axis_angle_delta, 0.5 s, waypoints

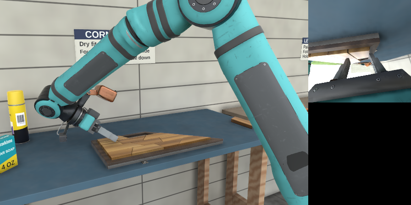R 523 480 38, 20 -77 -61, 94 33 -11, 58. Camera -312 429 325, 97 -12 -20, -12 -99 -1

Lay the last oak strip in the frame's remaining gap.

position: 0.0 -0.4 2.1; rotation: -0.06 0.07 1.00 0.7
